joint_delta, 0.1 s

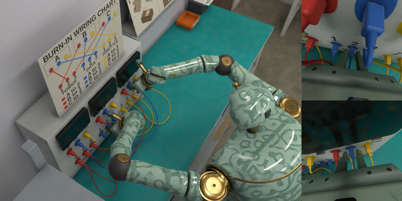R joints 123 -2 -105 61 -122 69 -140, 723 67 200, 65 15 -75, 23 -97 0, 25. L joints 122 40 -120 102 -149 73 -108, 678 251 84, 65 17 -74, 25 -97 0, 25. Torso joints 177. Base. Camera -69 706 1369, 45 -43 -78, -69 -72 0

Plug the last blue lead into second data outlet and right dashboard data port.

R499503499507494496510503 L499501500500500498500504 B500500500
